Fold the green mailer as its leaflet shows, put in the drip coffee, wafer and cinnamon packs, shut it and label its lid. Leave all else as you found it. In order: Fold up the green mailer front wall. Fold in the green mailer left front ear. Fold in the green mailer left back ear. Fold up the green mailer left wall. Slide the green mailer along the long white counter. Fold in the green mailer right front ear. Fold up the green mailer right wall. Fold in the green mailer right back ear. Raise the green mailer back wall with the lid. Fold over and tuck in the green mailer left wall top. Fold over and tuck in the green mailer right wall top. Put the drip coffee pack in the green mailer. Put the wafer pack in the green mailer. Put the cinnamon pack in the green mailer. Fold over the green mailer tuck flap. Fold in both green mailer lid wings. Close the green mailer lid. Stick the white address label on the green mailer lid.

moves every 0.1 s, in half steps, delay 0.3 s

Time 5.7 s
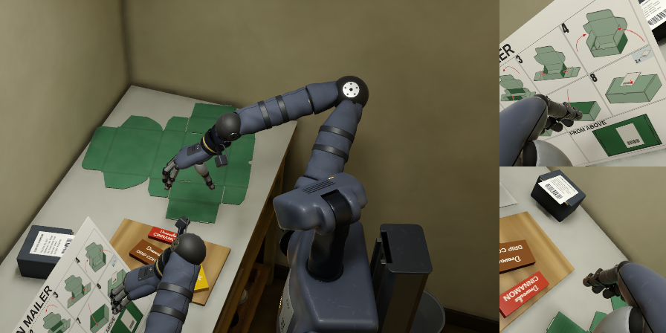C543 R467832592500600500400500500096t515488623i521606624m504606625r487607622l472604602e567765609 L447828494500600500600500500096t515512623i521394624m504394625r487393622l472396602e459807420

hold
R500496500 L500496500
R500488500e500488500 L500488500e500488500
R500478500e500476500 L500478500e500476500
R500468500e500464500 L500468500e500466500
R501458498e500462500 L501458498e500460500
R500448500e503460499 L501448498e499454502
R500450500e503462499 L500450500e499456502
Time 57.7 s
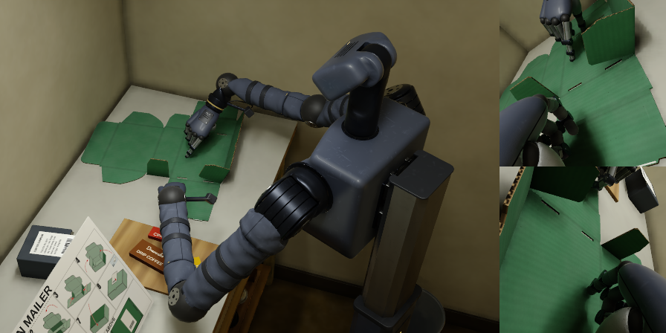C543 R468868673475596514448499414062t509494623i512598625m506544573r490540565l478539558e554810648 L458870604499599514508514401033t515486608i515420610m506456574r490460566l478461560e473828496

L502508521510500500500
L501504516517500500500t501499502
L501500512524500500500
L501498509527500501500t502497501
L501496509527500501500t503496500
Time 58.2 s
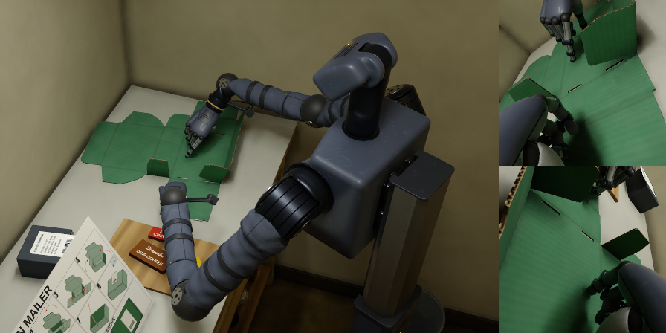C543 R468868673475596514448499414062t508494623i511598625m506544573r490540565l478539558e554810648 L458870606497598520509520402035t514488608i515420610m506456574r490460566l478461560e474830496

L500492510526500502500t503495500
L500488510523500501500t503494499
Lt503493498
hold
L500498514504500499500t503492497
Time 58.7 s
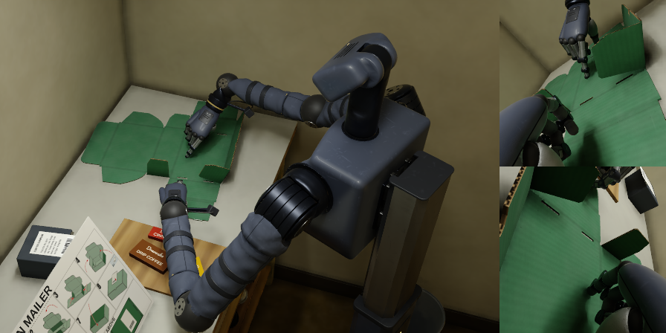C543 R468868673475596513449499414063t508493623i511598625m506544573r490540565l478539558e554810648 L458867606496592539508539408037t514490611i515420610m506456574r490460566l478461560e476829488

Lt503491497
Lt503491496
L501494516502498499500
L503476529491500497500t502491497
L505460543478500496500t502492497
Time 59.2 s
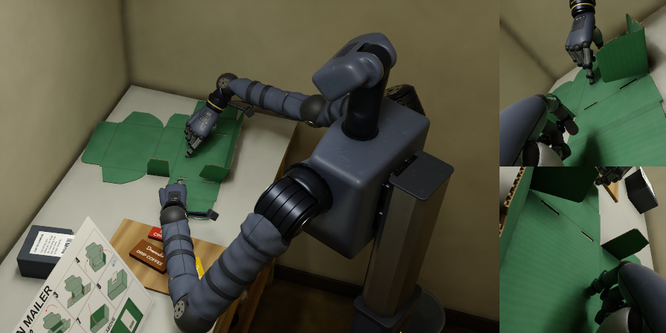C543 R468868673475596513449499414063t508493623i511597625m506544573r490540565l478539558e554810648 L458867606496590542507543410036t515489610i515420610m506456574r490460566l478461560e476829487

L505454560462498497500
L507460578451498495500
L511474590458498495500t501493499
L511494587472500498500t500496499i500501500
L508502555492502498500t499499500i500502498
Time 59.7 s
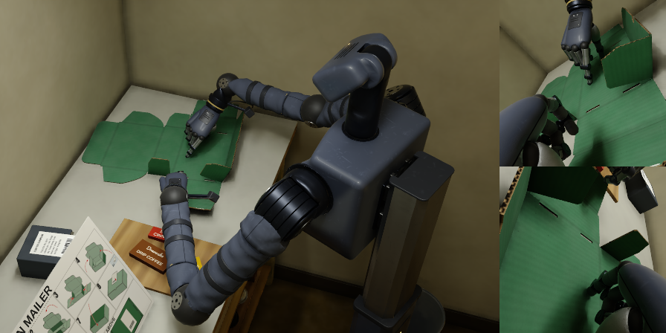C543 R468868672475596514448499414063t510492623i511596625m506544573r490540565l478539558e554810648 L459858611498598522508522403032t517485607i515420610m506456574r490460566l478461560e470828506

L504496519510504500500t500498500i501504498
L500486490522506500500t501499500i501504498
L497480471526508499500t500500501i500499500
R502530499 L497484456524510500500t500497500i500503499m500500499r500500499l500500499
L495490447522512500500t500500501i500502500m500501500r499500500l501500500
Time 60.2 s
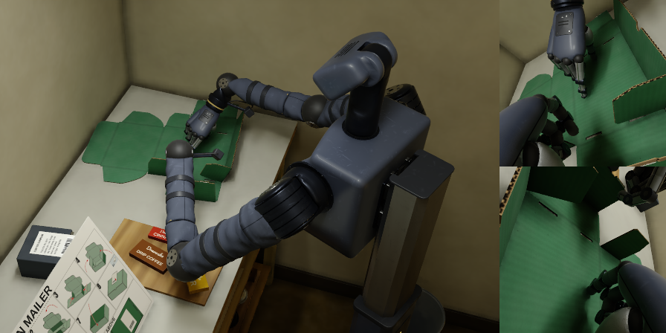C543 R468868673476596514448500415062t511494624i512598625m506544573r490540565l478539558e554810648 L462853624499599510506510401025t516480606i516423608m506456574r490460566l478461560e469826517

L495500436519514499500t500498500i500505499m500500499r500500499l501500499
R504530499 L492510428516516499500t500502500i500500501m500500501r500500501l500500501
L493514430515516497500i500500501
L493514437513512498500i500499500
L494510463506508498500
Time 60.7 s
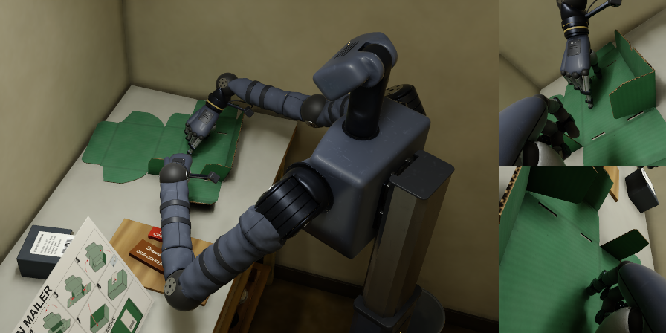C543 R468867673476596514448499414062t511493624i512597625m506544573r490540565l478539558e554810648 L462849612500596529497529404022t516479607i516426607m506457574r490460566l479461559e469826499

L496506491502504499500l501500500
hold
hold
hold
Lt501501504i500497506m500500504
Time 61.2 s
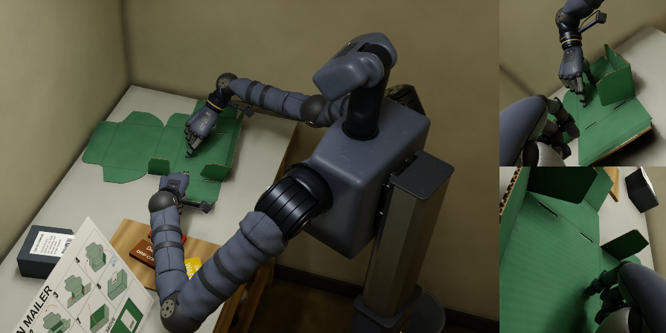C543 R468867673476596514448499414062t511493624i512597625m506544573r490540565l478539558e554810648 L461851599504592538489538408024t516480606i517426607m506457575r490460566l478461560e469821482

Lt501509513i501487515m499495522
Lt502520517i503476516m499472543
Lt498528511i504477509m500448542
Lt500521504i506485502m501446525
Lt498510500i505494500m501464507
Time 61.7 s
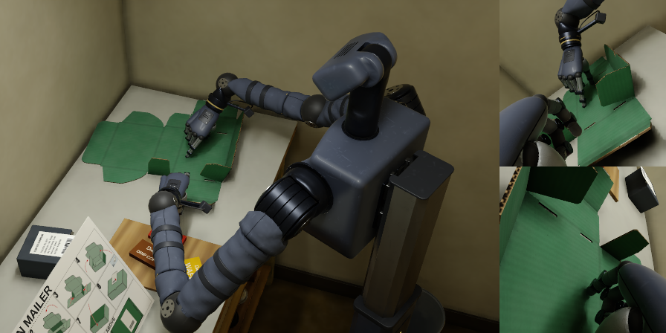C543 R468867673476596514448499414062t511493624i512597625m506544573r490540565l478539558e554810648 L462851599504593538489538408035t517486616i517416620m506455590r490460566l479461560e469822482

Lt499504499i503497499m501484500
hold
Lt499499500i500501500m500501499
L496506505m500502500
Lt499496501i500501500m500504500
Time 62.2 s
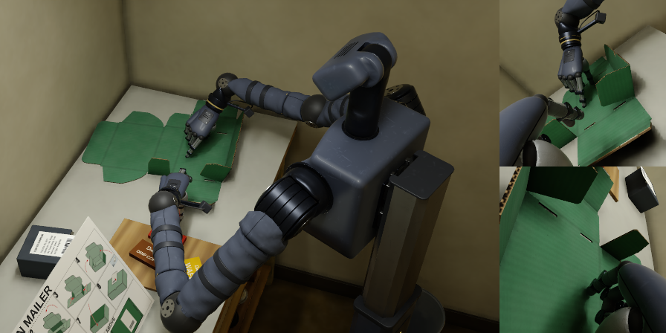C543 R468867673476596514448499414062t511493624i512597625m506544573r490540565l478539558e554810648 L462851599504593538489538408096t516511623i523396625m506394625r490460566l479461560e469822482

L497508507t500493502i500498500m500502501r500500499l500500499
L498508508t500487503i501500500m500505501r500500497l500500498
L498508508t500497500i501499499m500504500r500500499l500500499
L498506508t500499499i500502499m500504499r500500501l500500501
L498506508i500502499m500504499l500500501
